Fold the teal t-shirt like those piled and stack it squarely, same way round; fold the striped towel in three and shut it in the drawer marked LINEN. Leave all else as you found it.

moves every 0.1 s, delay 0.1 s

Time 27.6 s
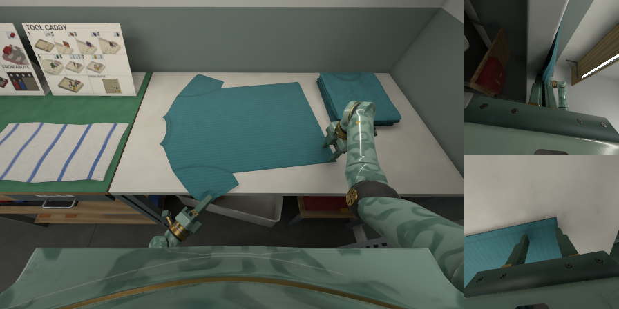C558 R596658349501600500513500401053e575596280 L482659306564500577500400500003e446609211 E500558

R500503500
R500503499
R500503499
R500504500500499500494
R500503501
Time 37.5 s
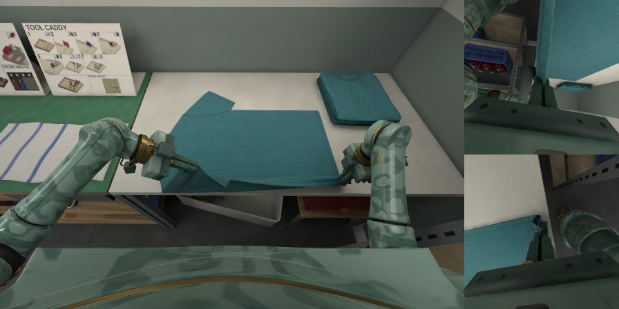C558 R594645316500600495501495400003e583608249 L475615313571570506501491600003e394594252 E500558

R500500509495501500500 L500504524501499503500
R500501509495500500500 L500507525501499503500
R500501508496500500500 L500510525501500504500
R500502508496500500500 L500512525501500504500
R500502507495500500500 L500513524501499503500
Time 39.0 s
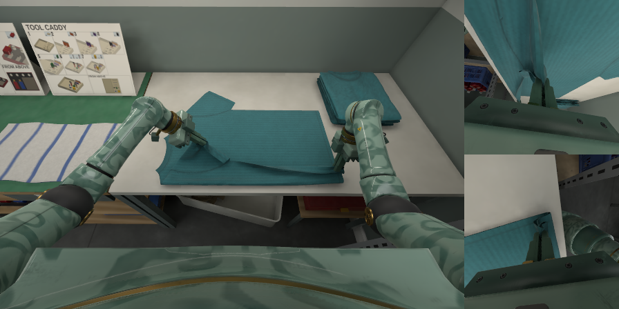C558 R594650328500595468500468405003e584598274 L475639351558581510500488599003e417594279 E500558

R500504503496500500500 L499516514501499503500
R499503503497500500500 L500516513501499503500
R499503503497500500500 L500515512
R500503502497500500500 L500515510501500502500
R500503502497500500500 L500514510501499503500
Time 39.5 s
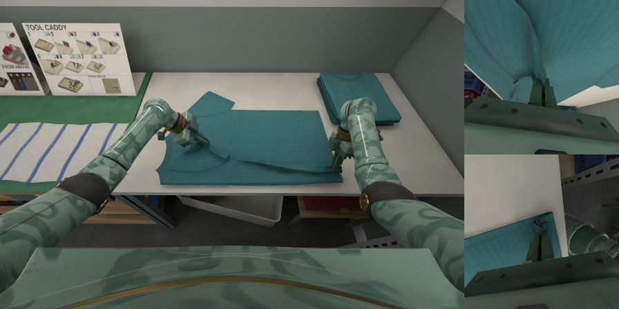C558 R594653329499592461500461408003e582594280 L475648359555583511500487599003e425593284 E500558

R500504502497500499500 L500513509
R500503502497500500500 L500511508500500502500
R500502501498500500500 L500510507
R500501500 L500506504501500501500
hold
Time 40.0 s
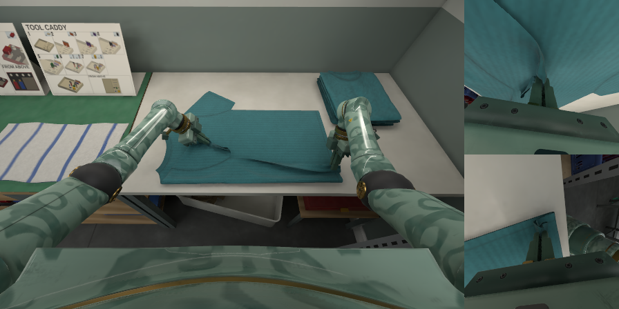C558 R594654330500590457500457410003e580591284 L475654363552584511500487599003e430590288 E500558

hold
hold
hold
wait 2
R500497497 L499498498
R500495494 L499497496
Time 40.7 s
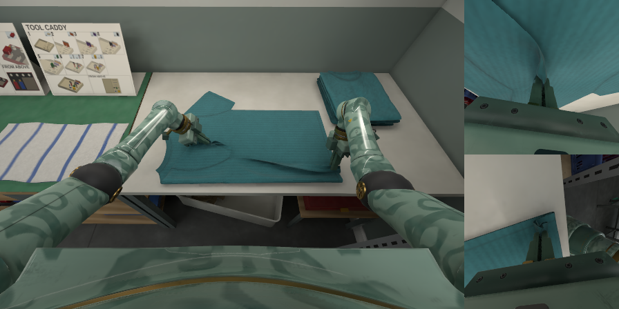C558 R594654330500591458500458409003e580592283 L475654362552585512500486599003e430590288 E500558

R501493492 L500496495
R501493491 L500496495
R500493490 L500496494
R500494489 L500496494
R500496489 L500497495
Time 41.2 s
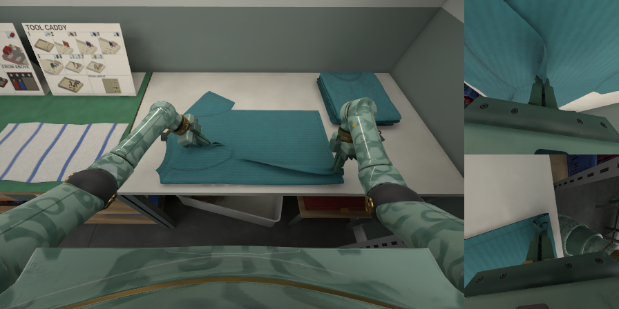C558 R594650325500591458500458409003e586595277 L475652360552585512500486599003e427592285 E500558

R500497488 L500498495
R500498486 L500499496
R500499485 L500499496
R501500486 L500499496
R500500489 L500499497
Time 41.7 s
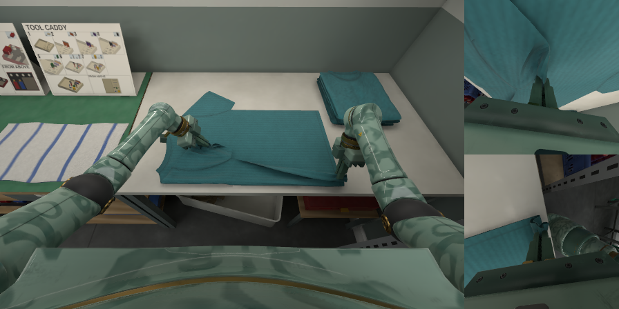C558 R594650317500591458500458409003e593597269 L475652358552585512500486599003e425594283 E500558

R500501494
R500502499
R500503503 L500502501
R500505506 L500503502
R500506508 L500503503
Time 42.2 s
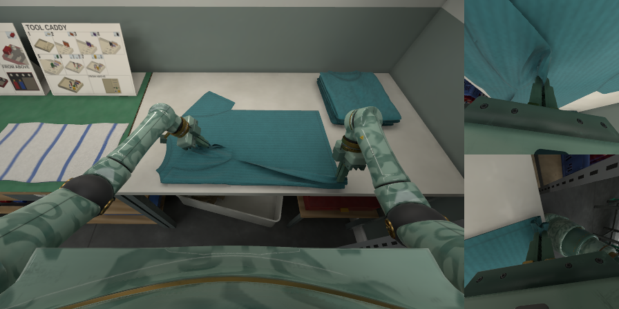C558 R594651317499590457500457410003e593597268 L475652358552585512500486599003e425594283 E500558

R500506508 L499504504
R500505509 L500504504
R500505508 L500503503
R500503505
L500500500
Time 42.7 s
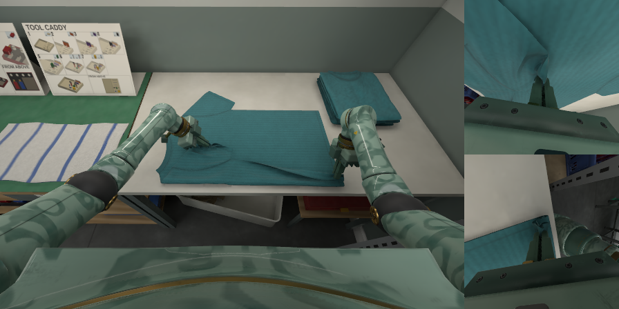C558 R594654322499590457500457410003e586597274 L475654360552585512500486599003e428592285 E500558

R500499500
hold
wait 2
R500499502501500500523 L500499500501499501522
R500499504503500500500 L500499501502499501500
R500499504504500500500 L500499502503500500500
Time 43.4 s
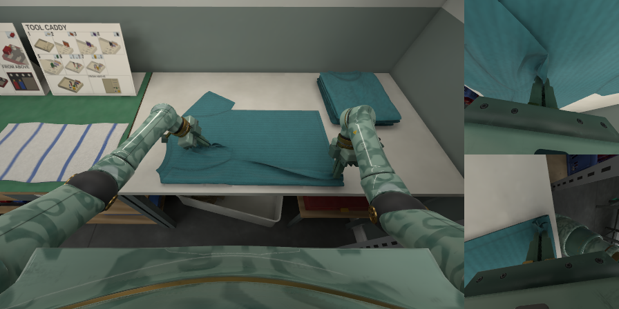C558 R594654323500591459500459409025e586597274 L475654360551585513500485599024e427593284 E500558

R499499503504500500500e502502496 L500499502503500501500
R499498503504500500500 L500499502503500501500
R500498502504500500500 L500499503503499501500
R500498502505500500500 L499500504503499501500
R500499502506500500500 L500500504503500501500
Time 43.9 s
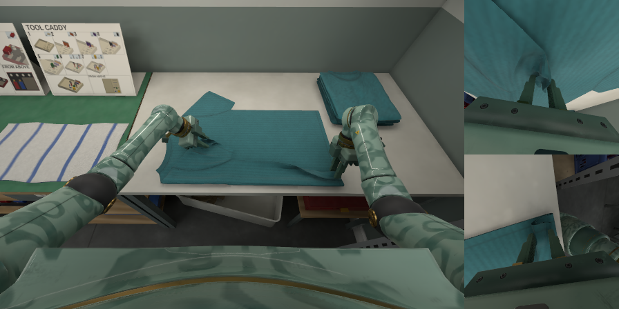C558 R594654324500594466500466406026e586599271 L475654361550585518499479598025e427594283 E500558

R500499501506500500500 L500499505503500501500
R500498500507500500500 L499499507504499501500
R500498499508500500500 L499500508504499501500
R500497498508500499500 L499500508503499501500
R500497498507500499500 L499499509504500501500
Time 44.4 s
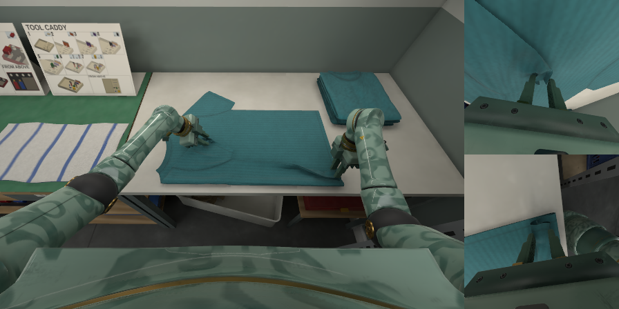C558 R594653325499597478500478403026e584602266 L475654365548584523499474597025e428593284 E500558

R500498498507500500500 L499499510504500501500
R500498499508500500500 L499499512504499501500
R500498499507500500500 L499499512504499501500
R500498499506500500500 L500499512504499501500
R500498498505500500500 L500499511504499501500
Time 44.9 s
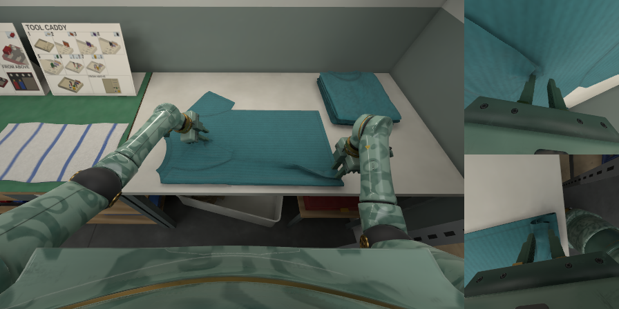C558 R594651324500600493500493400026e580607258 L474654371546583530499467594025e431591287 E500558

R500498498 L499498509504499501500
R500498498501500500500 L498497506503500501500
R500498499502500500500 L498492504502500501500
R500499499 L498485503
R500499498501500500500 L498479501501500500500
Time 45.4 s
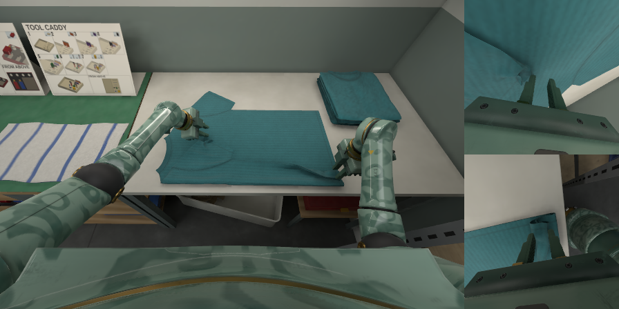C558 R594651324500600498500498400026e579608255 L474652375545582535499462592025e431590288 E500558

R500499498502500500500 L498478501
L499486500
L499494500
R500499500
hold
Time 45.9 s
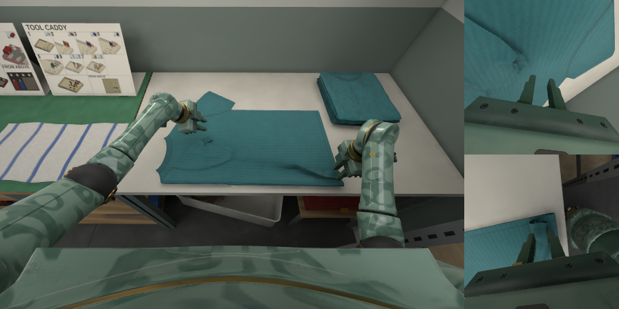C558 R594650323500600500500500400026e578608254 L473644376545582536499461592025e428590287 E500558

R500500500500500500506
R500502501502500500500
R499503501505500500506
R499504501506500499500
R500504502506500499507
